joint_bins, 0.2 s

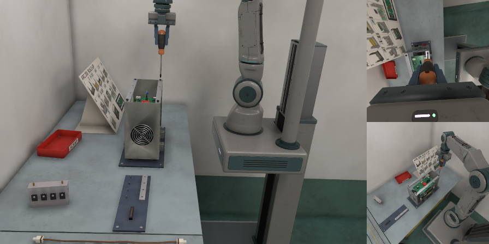R joints 14 1 -14 97 0 82 64, 409 -184 418, -1 0 -100, -100 4 1, 31. Torso joints 505. Base. Camera 388 1250 639, -6 -92 -38, -100 4 6

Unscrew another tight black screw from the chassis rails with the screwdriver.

127 127 128 129 127 127 205 50 128 128 128 128
